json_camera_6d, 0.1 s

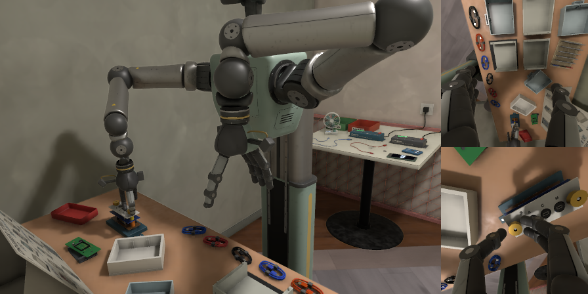R -321 220 1156, 6 95 31, -36 -27 89, 29, tips 0 -23 144, 23 19 145, 0 24 146, -23 84 142. L 36 90 685, 5 95 29, -79 22 -57, 126, tips 0 76 145, 23 -74 147, 0 -74 147, -23 -74 147. Base. Camera 645, -5 -95 -30
{"right": {"position": [-0.321, 0.220, 1.156], "rotation": [-0.931, 0.164, -0.327, -0.361, -0.274, 0.891], "gripper": 0.029, "thumb": [0.000, -0.023, 0.144], "index": [0.023, 0.019, 0.145], "middle": [0.000, 0.024, 0.146], "ring": [-0.023, 0.084, 0.142]}, "left": {"position": [0.036, 0.090, 0.685], "rotation": [0.609, 0.206, -0.766, -0.792, 0.216, -0.571], "gripper": 0.126, "thumb": [0.000, 0.076, 0.145], "index": [0.023, -0.074, 0.147], "middle": [0.000, -0.074, 0.147], "ring": [-0.023, -0.074, 0.147]}, "base": [0.000, 0.000, 0.000]}

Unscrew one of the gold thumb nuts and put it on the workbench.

{"right": {"position": [-0.321, 0.220, 1.154], "rotation": [-0.990, 0.013, 0.139, 0.128, -0.316, 0.940], "gripper": 0.031, "thumb": [0.000, -0.025, 0.145], "index": [0.023, 0.023, 0.147], "middle": [0.000, 0.024, 0.147], "ring": [-0.023, 0.097, 0.134]}, "left": {"position": [0.036, 0.090, 0.685], "rotation": [0.609, 0.206, -0.766, -0.792, 0.216, -0.571], "gripper": 0.126, "thumb": [0.000, 0.076, 0.145], "index": [0.023, -0.074, 0.147], "middle": [0.000, -0.074, 0.147], "ring": [-0.023, -0.074, 0.147]}, "base": [0.000, 0.000, 0.000]}
